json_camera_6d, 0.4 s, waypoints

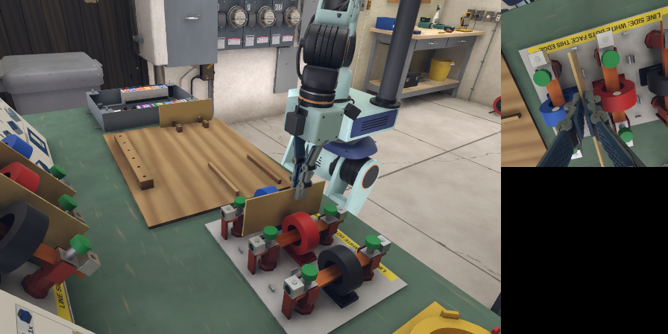R 100 44 699, -10 88 46, 52 44 -73, 3. Base. Camera 491, 5 -87 -48
{"arm": {"position": [0.100, 0.044, 0.699], "rotation": [0.849, -0.164, 0.502, 0.519, 0.437, -0.735], "gripper": 0.003}, "base": [0.000, 0.000, 0.000]}

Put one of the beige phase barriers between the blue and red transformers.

{"arm": {"position": [0.098, 0.048, 0.702], "rotation": [0.849, -0.163, 0.503, 0.519, 0.437, -0.734], "gripper": 0.000}, "base": [0.000, 0.000, 0.000]}
